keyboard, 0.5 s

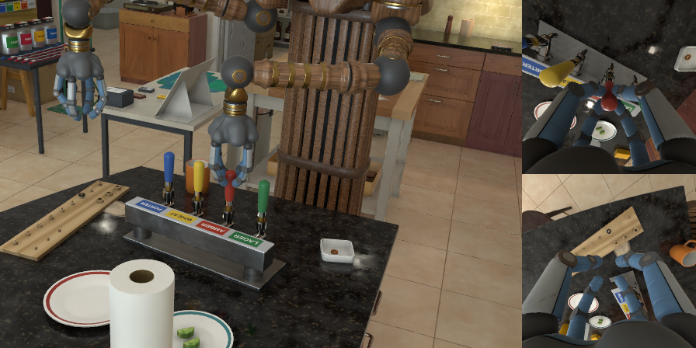R -476 558 1644, 0 100 1, 99 0 -12, 41, tips 0 -31 179, 30 0 179, 0 30 178, -31 0 179. L -30 633 1421, 0 100 0, 72 0 69, 22, tips 0 21 179, 20 0 178, 0 -21 179, -21 0 178. Base. Camera 860, 3 40 92, 100 -8 0

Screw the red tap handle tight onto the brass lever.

L> f1 w1 e52 x15
